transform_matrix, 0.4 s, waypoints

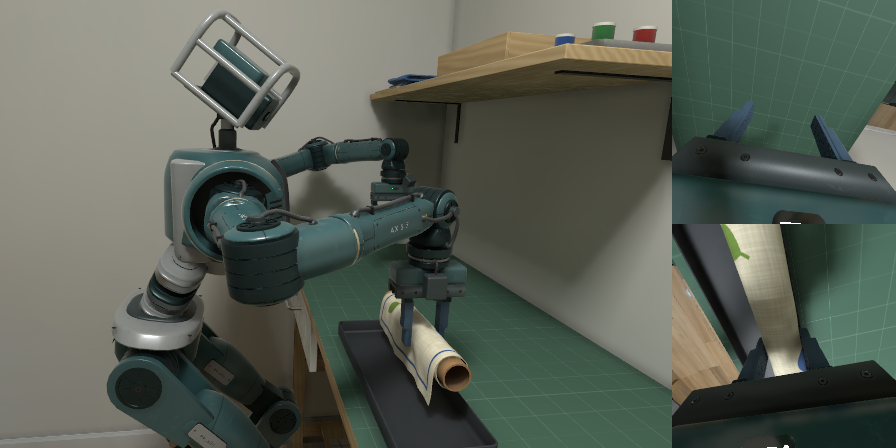R 348 -384 79, 1 1 -100, 100 -1 1, 43. L 458 173 144, 2 -2 -100, -100 0 -2, 80. Base. Camera 68 -1066 396, 18 96 -19, 98 -18 4
right matrix: 0.015 1.000 0.013 0.348 1.000 -0.015 0.010 -0.384 0.010 0.012 -1.000 0.079; gripper: 0.043
left matrix: -0.005 -1.000 0.017 0.458 -1.000 0.005 -0.017 0.173 0.017 -0.017 -1.000 0.144; gripper: 0.080
base: 0.000 0.000 0.000

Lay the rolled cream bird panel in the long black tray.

right matrix: 0.015 1.000 0.010 0.327 1.000 -0.015 0.008 -0.416 0.008 0.010 -1.000 0.072; gripper: 0.040
left matrix: -0.006 -1.000 0.013 0.453 -1.000 0.005 -0.015 0.176 0.015 -0.013 -1.000 0.144
